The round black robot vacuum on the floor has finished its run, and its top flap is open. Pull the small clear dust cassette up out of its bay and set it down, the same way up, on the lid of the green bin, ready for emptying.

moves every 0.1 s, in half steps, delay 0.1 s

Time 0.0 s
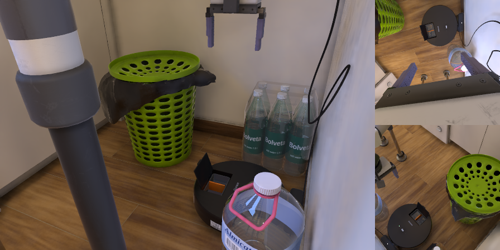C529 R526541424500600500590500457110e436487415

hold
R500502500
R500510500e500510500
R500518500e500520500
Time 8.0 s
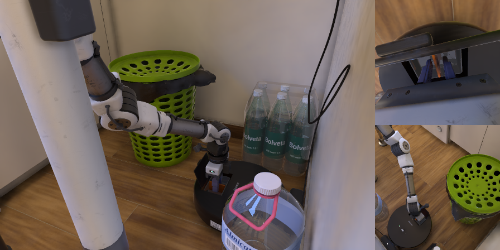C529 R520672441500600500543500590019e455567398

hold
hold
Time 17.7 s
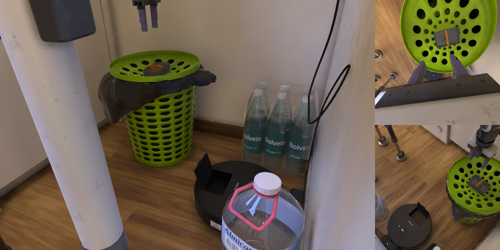C529 R464542509500600500542500591060e417499433

done
